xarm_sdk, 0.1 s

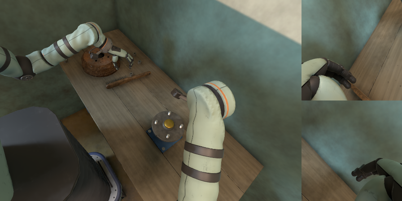R 539 -201 224, 0 0 -100, 100 0 0, 81, tips 13 -10 103, 18 89 104, 3 90 105. L 505 222 122, 10 -12 -99, -88 46 -14, 48, tips 13 -9 105, 18 -69 106, 4 -69 105. Base. Camera 234 -257 632, 41 40 -82, 78 -61 10
right.set_servo_cartesian([539.5, -201.2, 224.1, -179.9, 0.1, 90.1])
right.set_gripper_position(850)
right.move_thumb(12.6, -10.3, 103.3)
right.move_index(17.8, 89.0, 104.3)
right.move_middle(3.4, 89.6, 105.3)
left.set_servo_cartesian([504.9, 222.3, 121.7, -171.7, -3.7, -118.3])
left.set_gripper_position(506)
left.move_thumb(12.5, -8.8, 104.6)
left.move_index(17.6, -69.2, 105.6)
left.move_middle(3.7, -69.5, 105.4)
base.move(0.0, 0.0, 0.0)

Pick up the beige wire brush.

right.set_servo_cartesian([539.7, -201.1, 223.8, -179.9, 0.1, 90.1])
left.set_servo_cartesian([519.5, 220.7, 116.2, -169.7, -5.5, -104.5])
left.set_gripper_position(503)
left.move_thumb(12.6, -9.2, 104.5)
left.move_index(17.5, -68.9, 105.4)
left.move_middle(3.7, -69.2, 105.3)
base.move(0.0, -0.1, 0.0)
